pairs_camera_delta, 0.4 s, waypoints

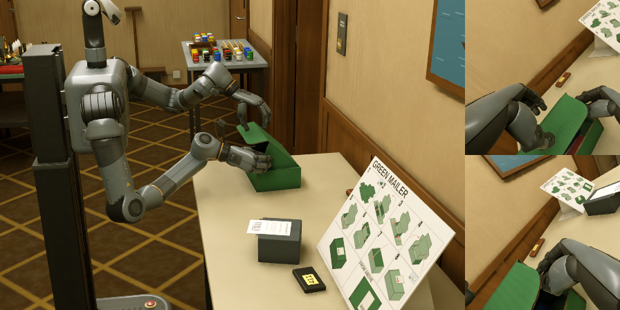R 116 11 1872, 78 6 62, 54 44 -72, 0, tips 18 37 124, 24 53 125, 6 54 125, -13 51 121. L 79 -100 1922, 19 93 31, -97 12 22, 45, tips 16 -16 124, 26 -77 125, 6 -77 124, -15 -77 121. Base. Camera 1605, -2 -93 -36

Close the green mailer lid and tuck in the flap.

R: position x=-3 y=-1 z=+0 rotation rx=-0.4 ry=-1.3 rz=+0.6 grip=-1 thumb thumb_x=+0 thumb_y=+2 thumb_z=+0 index index_x=+0 index_y=-1 index_z=+0 middle middle_x=+0 middle_y=-1 middle_z=+0 ring ring_x=+0 ring_y=-1 ring_z=+0 | L: position x=-1 y=+15 z=+10 rotation rx=+0.4 ry=+0.6 rz=-2.3 grip=+1 thumb thumb_x=+0 thumb_y=-1 thumb_z=+0 index index_x=+0 index_y=+0 index_z=+0 middle middle_x=+0 middle_y=+0 middle_z=+0 ring ring_x=+0 ring_y=-1 ring_z=+0 | base forward=+0 left=+0 turn_left=+0.0
